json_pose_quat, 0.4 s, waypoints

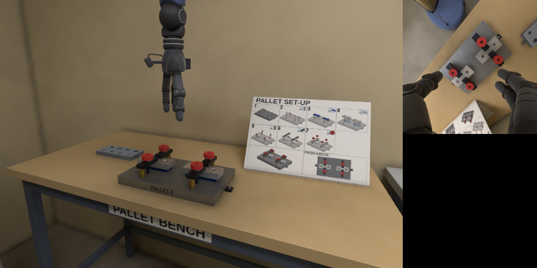R 556 -385 1112, 1 -1 -100, 92 38 0, 119, tips 0 -72 177, 15 70 178, -15 70 178. Base. Camera -187 -543 1239, 96 10 -26, 10 -99 1
{"arm": {"position": [0.556, -0.385, 1.112], "rotation": [0.004, 0.556, 0.831, -0.001], "gripper": 0.119, "thumb": [0.000, -0.072, 0.177], "index": [0.015, 0.070, 0.178], "middle": [-0.015, 0.070, 0.178]}, "base": [0.000, 0.000, 0.000]}

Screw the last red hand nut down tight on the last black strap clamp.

{"arm": {"position": [0.555, -0.382, 1.108], "rotation": [0.001, 0.556, 0.831, 0.000], "gripper": 0.120}}
